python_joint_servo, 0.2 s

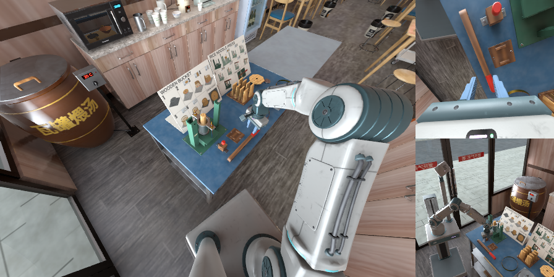R joints -43 41 13 93 -16 45 -113, 412 437 911, 5 0 -100, 5 100 0, 37. Torso joints 536. Base. Head 56 59. Camera -38 207 1532, 29 43 -85, 83 -56 0
arm.servo_j([-0.755, 0.721, 0.222, 1.631, -0.271, 0.790, -1.976])
arm.gripper.move(0.037)
torso.move(0.536)
base.move(0.000, 0.000, 0.000)
head.move(0.973, 1.024)

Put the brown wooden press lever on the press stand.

arm.servo_j([-0.766, 0.732, 0.236, 1.720, -0.357, 0.676, -2.064])
arm.gripper.move(0.033)
